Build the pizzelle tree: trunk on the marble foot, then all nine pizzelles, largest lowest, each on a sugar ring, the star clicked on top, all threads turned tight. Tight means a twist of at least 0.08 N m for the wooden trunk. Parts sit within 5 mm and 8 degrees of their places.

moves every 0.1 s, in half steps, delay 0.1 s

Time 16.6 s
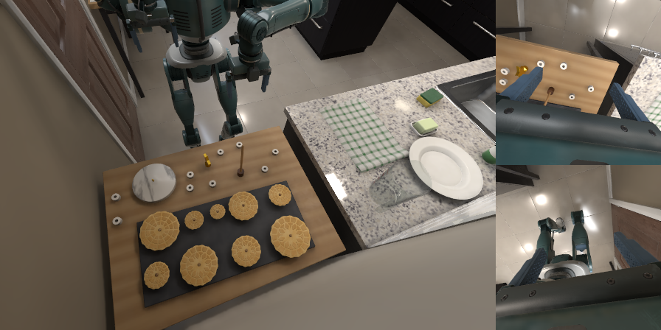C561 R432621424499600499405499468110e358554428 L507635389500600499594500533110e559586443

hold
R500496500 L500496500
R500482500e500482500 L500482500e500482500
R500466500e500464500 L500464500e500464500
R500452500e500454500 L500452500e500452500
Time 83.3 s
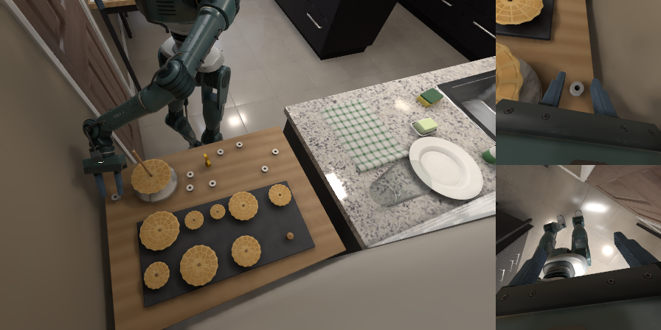C561 R378599446499600500412499548110e331532503 L398678312511564424401501486042e457609371

L496534498
L496534498
L498520498500500500479
L500510500
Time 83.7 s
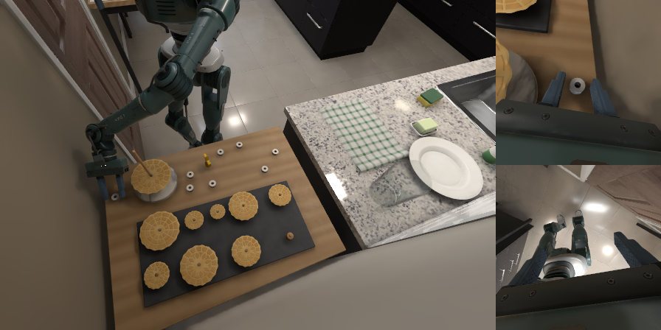C561 R378599446499600500412499548110e331532503 L398684312511564424401501486042e454612373

L500506500
hold
hold
L500476500
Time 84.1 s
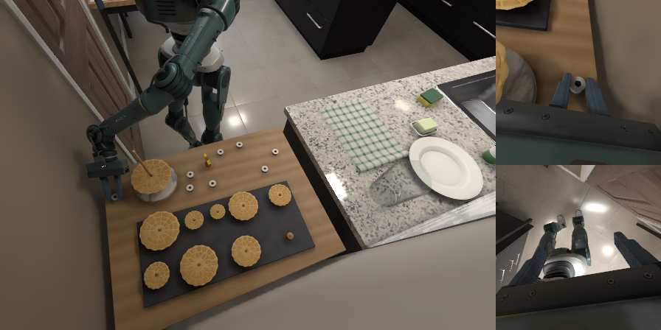C561 R378599446499600500412499548110e331532503 L397685311511564424401501486024e454613374

L502448502500502500496
L506418503500504502500e536442463
L511406509500506500500e544432462
L519400512500506500500e554430465
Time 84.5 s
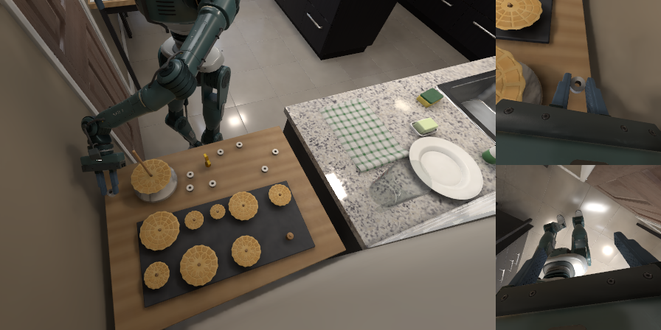C561 R378599446499600500412499548110e331532503 L398673312509564424401500488024e458607369

L524400517500506500500
L532402521500506500500
L540408526500508498500
L545412531500508498500
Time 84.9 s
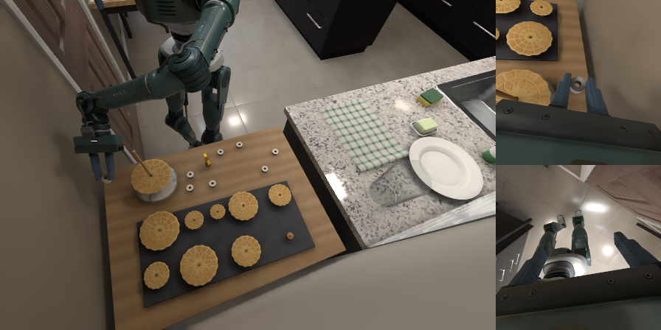C561 R378599446499600500412499548110e332533503 L404653316505564423400500493024e470593363

L549416533502506500500
L553420536500506500500
L558424538500506500500e570450501
L566434543500506500500
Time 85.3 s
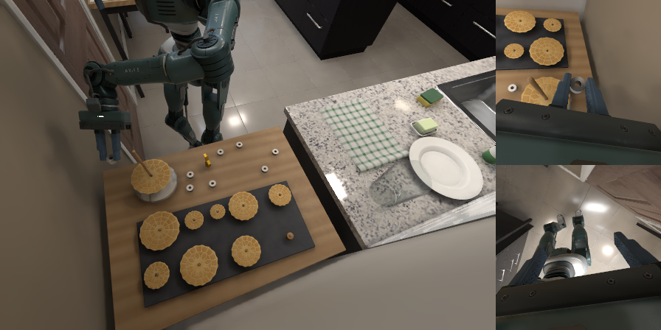C561 R378599446499600500412499548110e331533503 L415635324501564423400500498024e485583361

L568446545500506500500
L556476540500506498500
L542500526
L523510512
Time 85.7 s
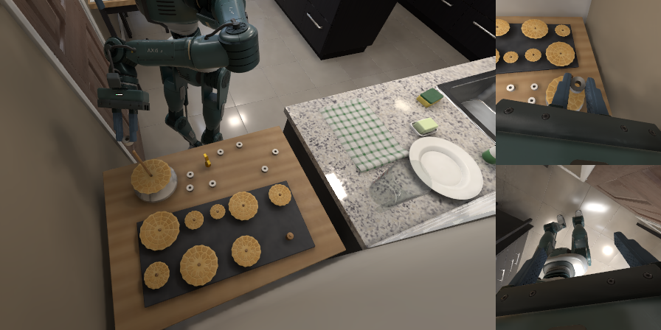C561 R378599446499600500412499548110e331532503 L427627332498564423400500503024e500576362

L508506505502500500500
hold
hold
L498500478
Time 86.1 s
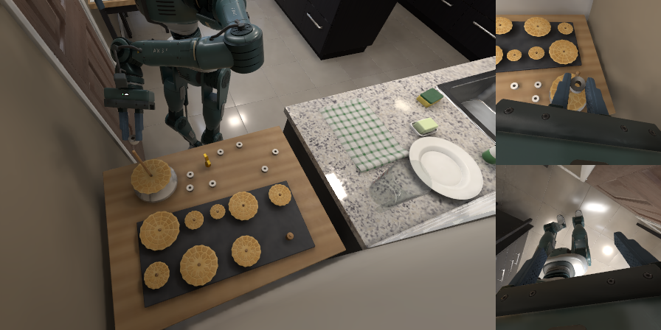C561 R378599446499600500412499548110e331532503 L429628333498565424400500503024e503577363

L498500460
L500502462
L500504476
L499514488
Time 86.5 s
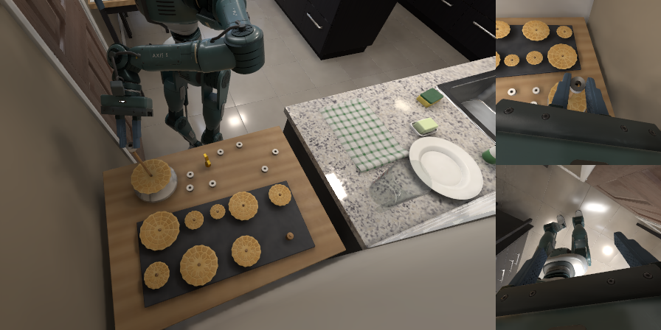C561 R378599446499600500412499548110e331532503 L429628327498565424400500503024e503577363

L500528496
L500548500
L500564500498500500500
L500582500
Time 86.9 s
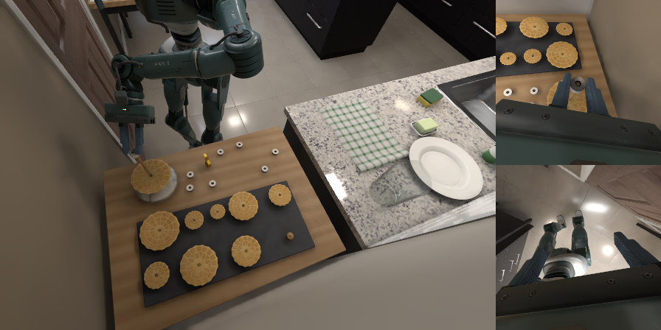C561 R378599446499600500412499548110e331532503 L429635326498565424400500503024e503580363

L500592500e482536494
L500596500
L500592500
L502584500
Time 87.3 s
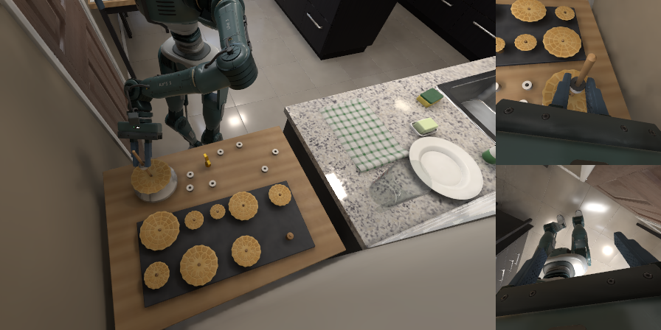C561 R378599446499600500412499548110e332533503 L429654326498564423400500503024e499588362

L502570500
L500548500
L500528500500500500510
L500512500
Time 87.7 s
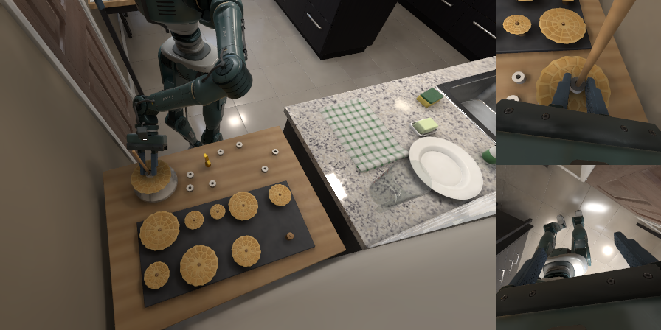C561 R378599446499600500412499548110e332533503 L429667326498564423400500503024e496596362

hold
L500500500
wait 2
L500488524
L503480549500500502537
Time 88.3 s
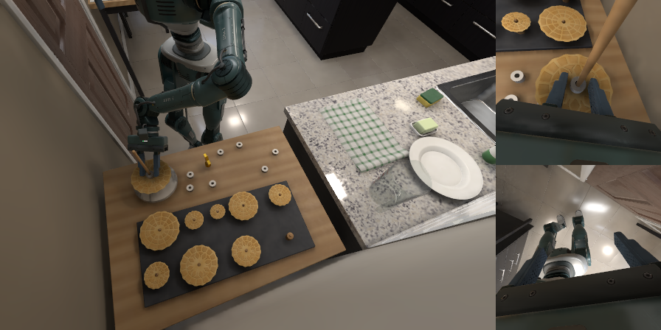C561 R378599446499600500412499548110e332533503 L429668326498564423400500503034e496597362

L515480554501496512500
L528486543504492522500
L541492532505490531500
L548494523506488537500
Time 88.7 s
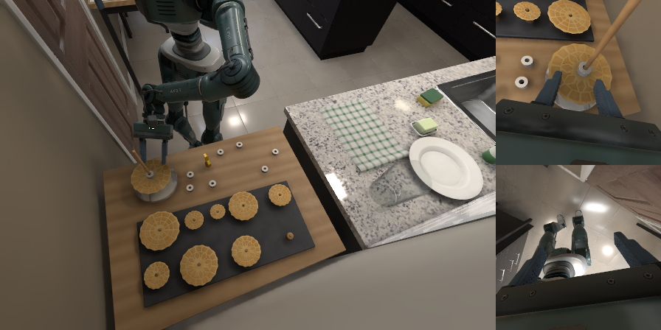C561 R378599446499600500412499548110e332533503 L433664337493565424401489500057e501597363

L553496509506488537500
L553498493504488537500e587494533
L547500473504488537500e577490534
L538504458506488537500
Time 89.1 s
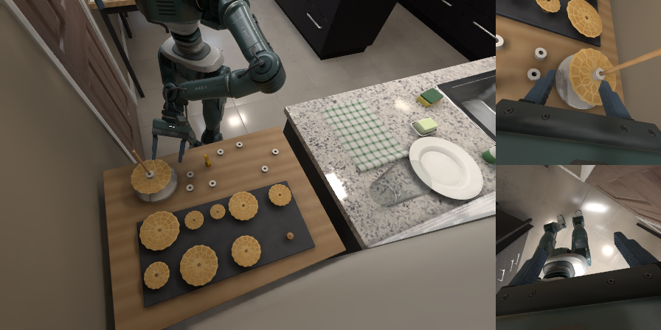C561 R378599446499600500412499548110e331532503 L443663337482565426408463490071e519597368

L529508449506488537500
L524508446504488537500
L518506444504488537500
L516506443504488537500
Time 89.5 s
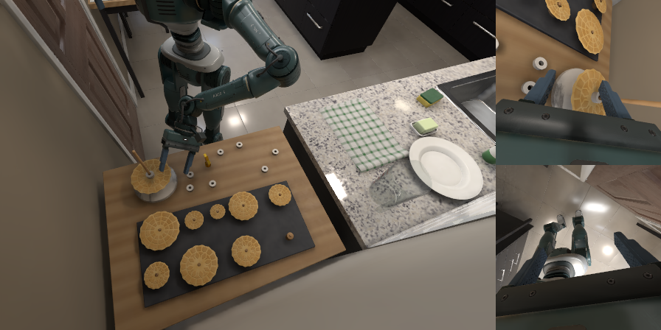C561 R378599446499600500412499548110e331532503 L449665327471561426422440480071e530596374

L512508441504488537500
L508508441504488537500
L506510440506488539500
L504510442506488539500
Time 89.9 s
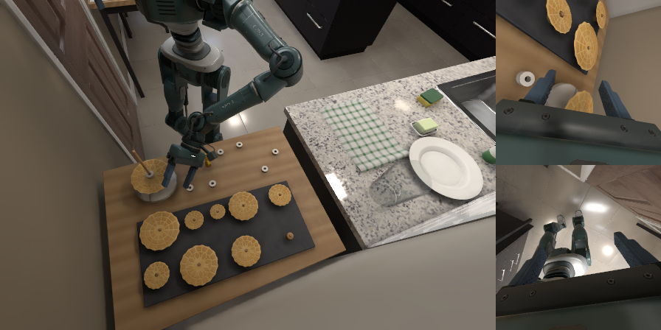C561 R378599446499600500412499548110e331532503 L451666314462555426443423472071e533598377

L500512442506488537500
L496512443504488537500
L493510453503490530500
L493510465504492524500
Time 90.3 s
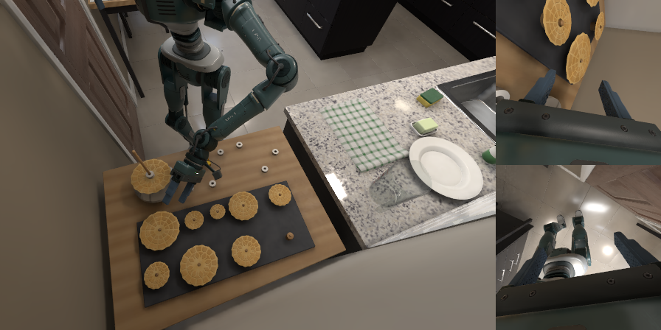C561 R378599446499600500412499548110e331532503 L451669302455547424468412465071e531604377

L496504481
L499502494
hold
hold
L486510480
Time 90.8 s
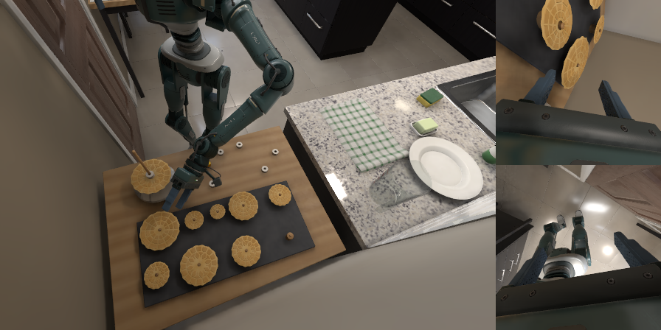C561 R378599446499600500412499548110e331532503 L450670299453544424476410463071e529607377

L472518461e456514477
L474518463e458514480
L486510478500500500460e477508490
L497504494500500500460e492504497
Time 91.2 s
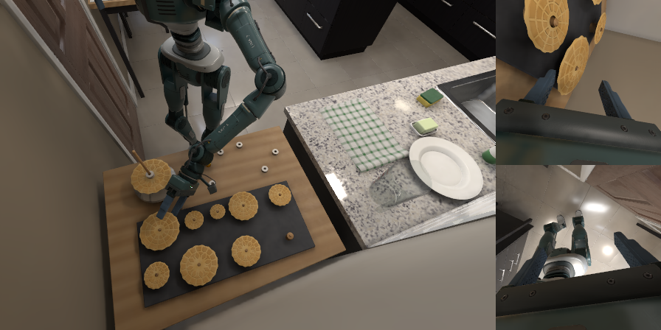C561 R378599446499600500412499548110e331532503 L445672293453544424476410463071e523610374

L498500498500500500460e498502500
L498502500500500500460e498500500
L500502500500500500460
L500500500500500500461
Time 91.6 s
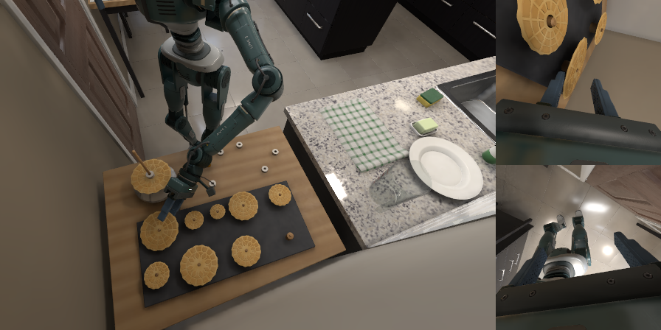C561 R378599446499600500412499548110e331532503 L445673292453544424476410463039e522610373

hold
hold
hold
hold
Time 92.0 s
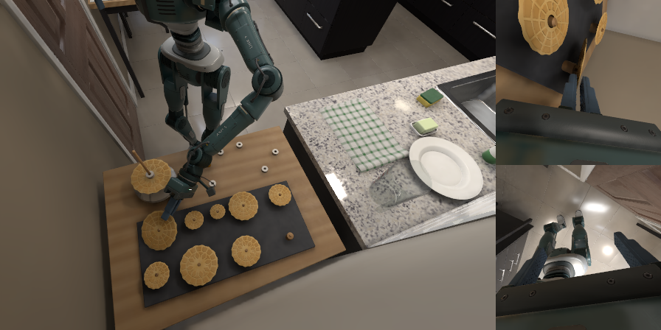C561 R378599446499600500412499548110e331532503 L445673292453544424476410463003e522610373

L495476491
L489450485498498502500
L489420491491496505500
L489406505487494507500
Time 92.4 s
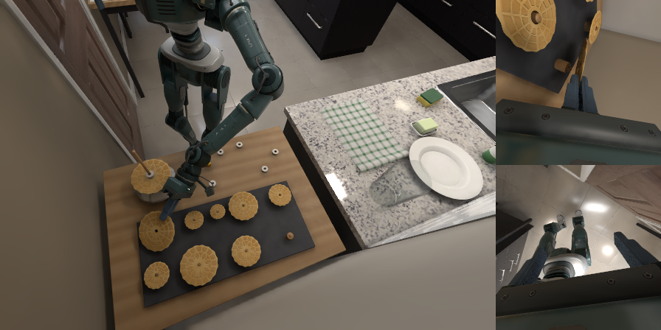C561 R378599446499600500412499548110e331532503 L444668290453544423477410463003e522607372

L490398523483494508500
L486400539483494508500
L482410555483494508500
L481418564483494508500e521484510
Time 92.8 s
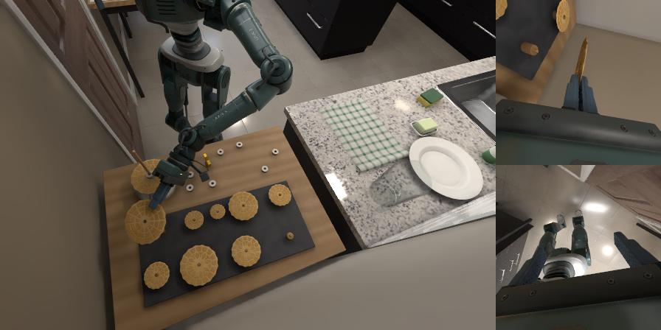C561 R378599446499600500412499548110e331532503 L442648295454533417483406472003e528602374

L480430576481492508500e515490508
L480436582481492508500
L477450590483494508500
L477458592483494508500
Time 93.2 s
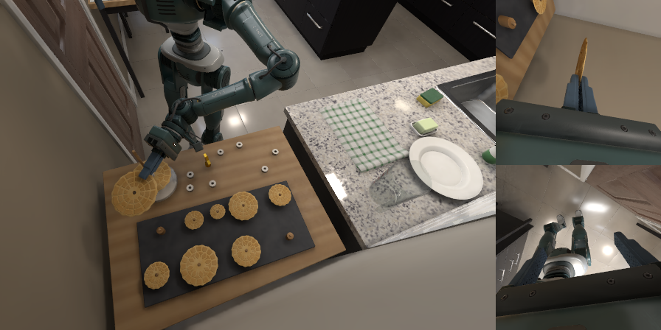C561 R378599446499600500412499548110e331532503 L438632310457519412490402483003e531600376

L476470598483494508500
L476482596483494508500
L482506577485494507500
L487522551489496505500e469534493
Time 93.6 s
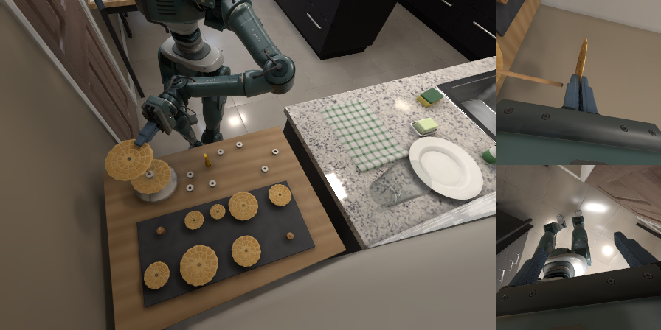C561 R378599446499600500412499548110e331532503 L434625330461506408497400495003e528605375

L493520525494498503500e481518494
hold
hold
hold
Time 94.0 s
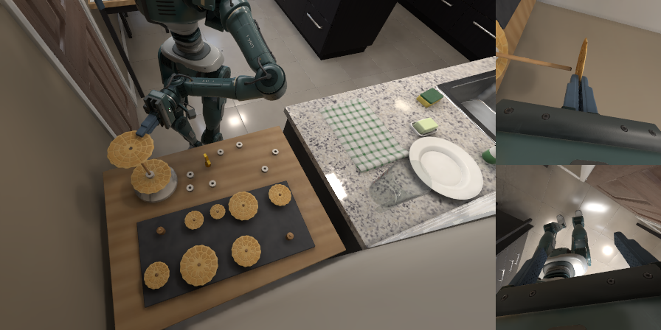C561 R378599446499600500412499548110e331532503 L432628337463500407500400500003e524609374

hold
hold
hold
L500502498
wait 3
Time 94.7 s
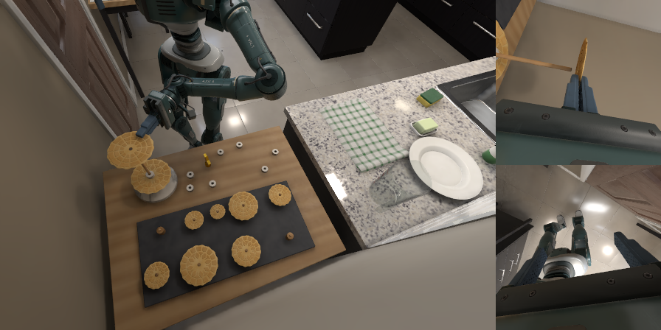C561 R378599446499600500412499548110e331532503 L432628337463500407500400500003e524609374

L500504502
L500510504
L500520504
L500532502
L500546500
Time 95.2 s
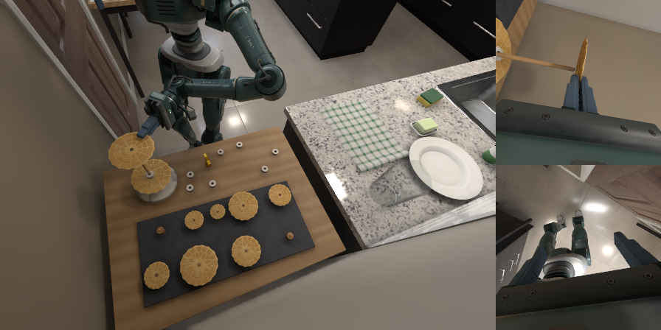C561 R378599446499600500412499548110e331532503 L432630337463500407500400500003e524610374

L500560500
L500572500
L500580500e479530504
L502586500e478530504
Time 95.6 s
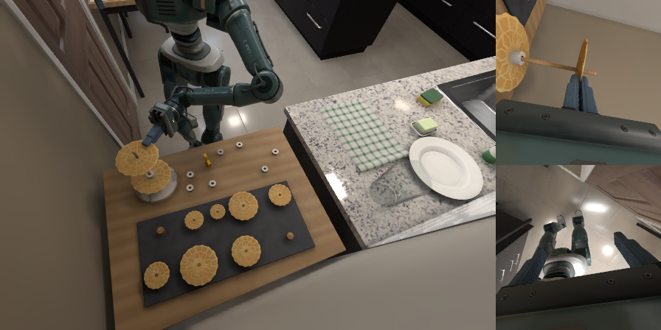C561 R378599446499600500412499548110e332532503 L432642337463500407500400500003e522616375

L502582500
L502574502
L502562502500500498500
L500544500
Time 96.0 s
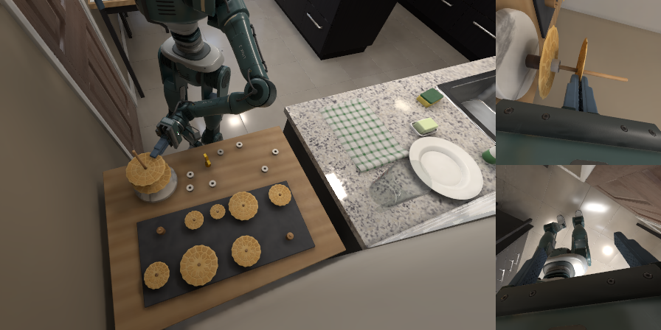C561 R378599446499600500412499548110e331532503 L432659337463500407500400500003e517622377

L500526500500500500510
L500512500
hold
hold
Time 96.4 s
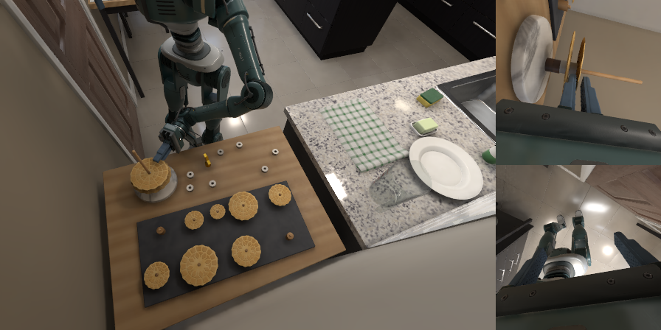C561 R378599446499600500412499548110e331532503 L432666338463500407500400500013e515626378

hold
hold
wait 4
L510498525
L521498546500498498529
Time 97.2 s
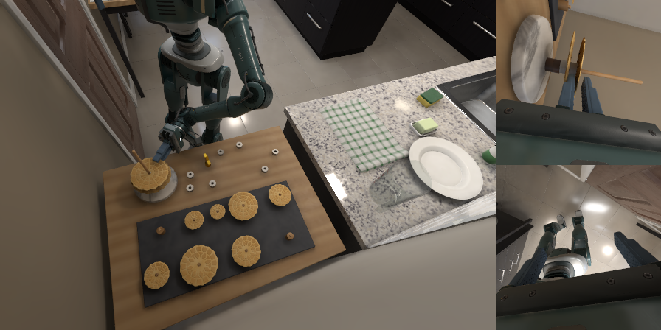C561 R378599446499600500412499548110e331532503 L432665338463500407500400500013e515626378

L538492542505496490500e530486505
L548482521512494483500
L564476502517492476500
L575478494519492470500
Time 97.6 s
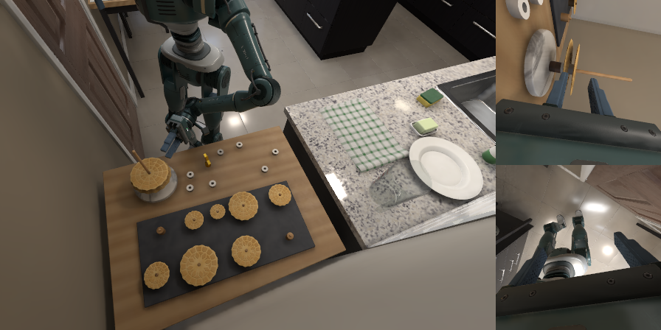C561 R378599446499600500412499548110e331532503 L441663345466509406491401494038e521623379

L584482488521490468500
L584490484521490468500
L586496481521490470500
L589500479521490468500
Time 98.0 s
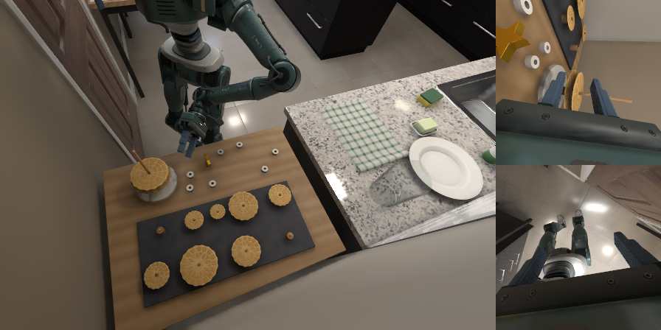C561 R378599446499600500412499548110e331532503 L458660342477529407469407478042e535610382

L587502479521488468500
L587506477521488468500
L587510477521490468500
L587512477521490470500
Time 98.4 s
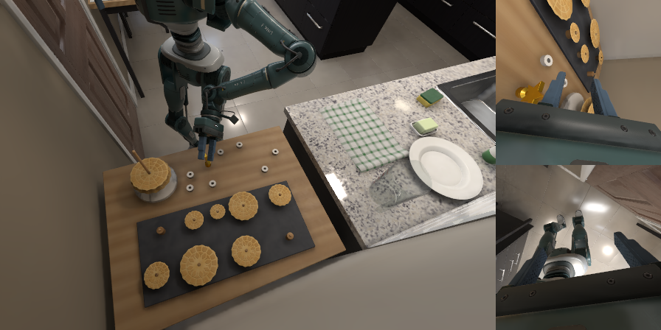C561 R378599446499600500412499548110e331532503 L476661338493547412451421462042e545600388

L589514479521490468500
L588516481521490468500
L588518483521488468500
L586520485519488468500
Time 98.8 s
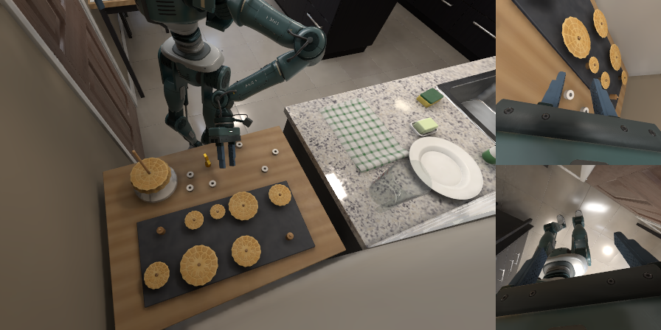C561 R378599446499600500412499548110e331532503 L495664333511560421438441447042e550593393

L586522487519490468500
L587526493521490468500
L586528501521490468500
L585530511521490468500
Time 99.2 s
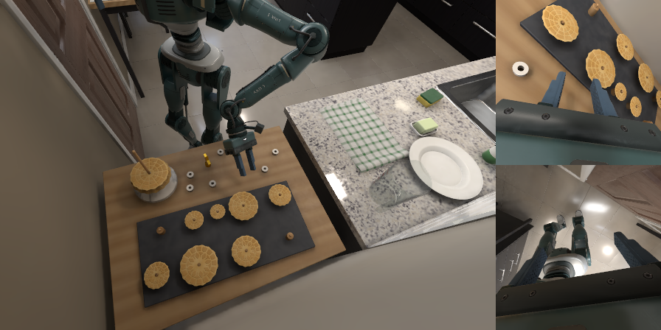C561 R378599446499600500412499548110e331532503 L513669331532566432432466435042e552592395

L578534528521490468500
L566534543521490468500
L543528549519490474500
L524520545514492479500
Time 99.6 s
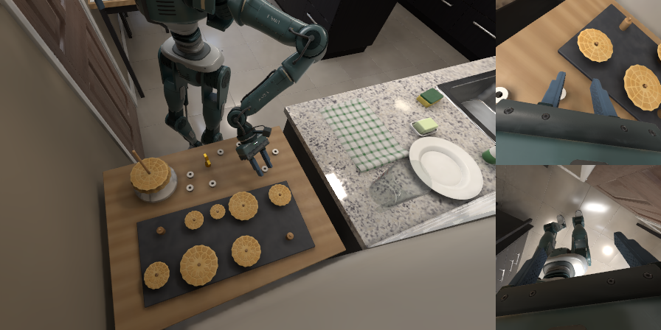C561 R378599446499600500412499548110e331532503 L528676337551566445432492427042e551592395

L509510529507496487500
hold
hold
hold
L492508499e495498489
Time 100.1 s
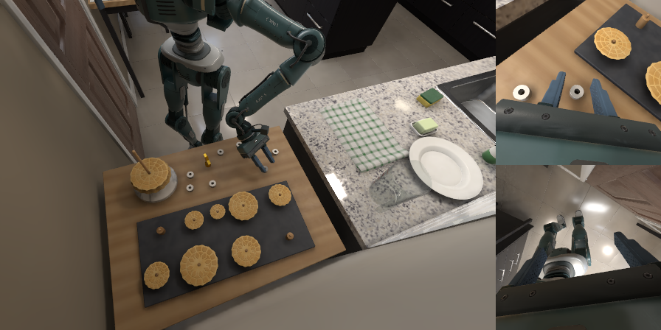C561 R378599446499600500412499548110e331532503 L530678342558564449433501426042e550594394

L488516501
L490522499
L498528502
L500524500
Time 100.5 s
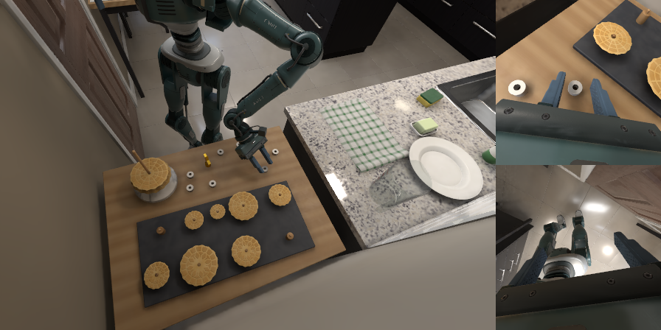C561 R378599446499600500412499548110e331532503 L528681342557564449433500425042e548595391

L500518500500500500479
L500510500
L502506500
hold
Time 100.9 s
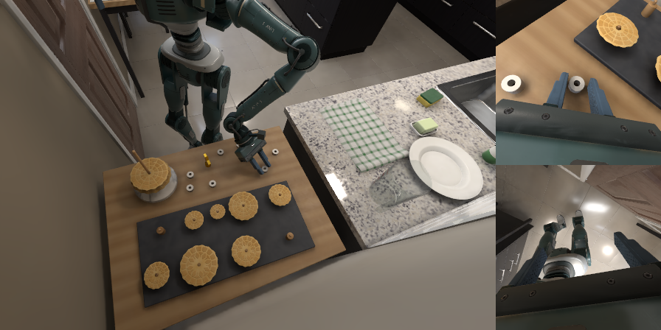C561 R378599446499600500412499548110e331532503 L528685342557564449433500426029e547597390

hold
L490474499500504500500
L476448498500510500497
L446432493500518502500
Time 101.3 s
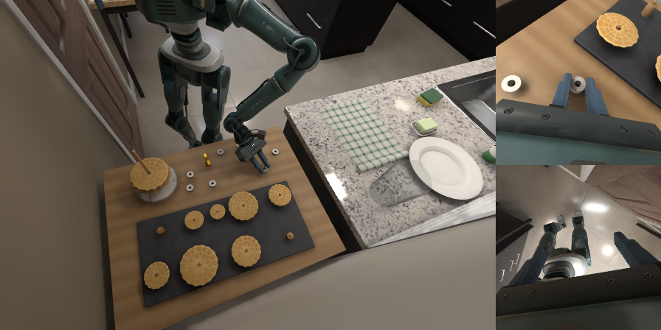C561 R378599446499600500412499548110e331532503 L527683342557564448433501426024e547597390

L417432490500526500500
L399436488500532500500
L395440485500534500500
L395440485500532500500
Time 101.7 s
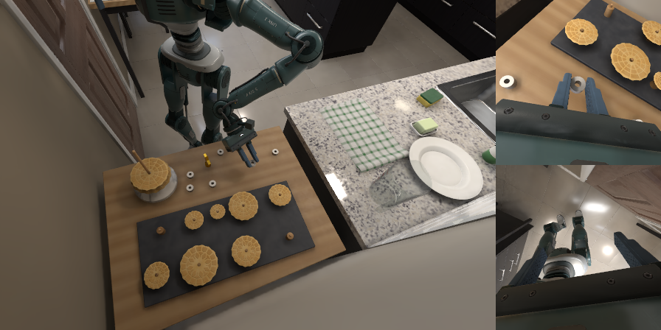C561 R378599446499600500412499548110e331532503 L512669340547564439421500439024e548594391

L395442487500532500500
L393444489500532500500
L393444489500532500500
L391444489500532500500e460500460
